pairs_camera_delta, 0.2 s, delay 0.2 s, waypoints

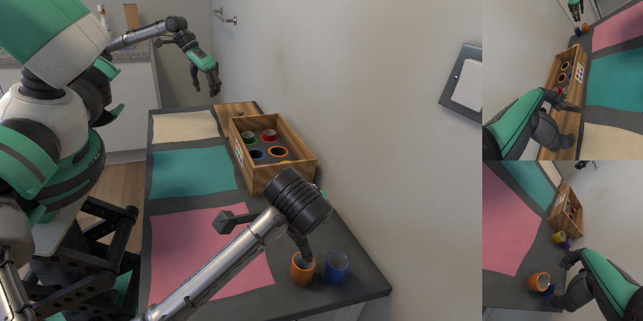R 116 144 516, 33 78 53, 3 -57 82, 59, tips 15 11 124, 24 84 125, 6 86 125, -10 40 65, -21 39 59. L -122 -240 962, 5 77 63, -80 -35 48, 54, tips 15 -12 124, 24 -81 125, 6 -81 125, -10 -41 66, -21 -40 59. Base. Camera 1312, 2 -82 -56

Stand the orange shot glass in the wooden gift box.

R: position x=+4 y=+22 z=+17 rotation rx=+0.0 ry=-0.1 rz=-0.3 grip=+5 thumb thumb_x=+0 thumb_y=-3 thumb_z=+0 index index_x=+0 index_y=+2 index_z=+0 middle middle_x=+0 middle_y=+0 middle_z=+0 ring ring_x=+0 ring_y=+0 ring_z=+1 little little_x=+1 little_y=+0 little_z=+1 | L: position x=+0 y=+0 z=+0 grip=+1 thumb thumb_x=+0 thumb_y=+1 thumb_z=+0 index index_x=+0 index_y=+0 index_z=+0 middle middle_x=+0 middle_y=-1 middle_z=+1 ring ring_x=+0 ring_y=+0 ring_z=+0 little little_x=+0 little_y=+0 little_z=-1
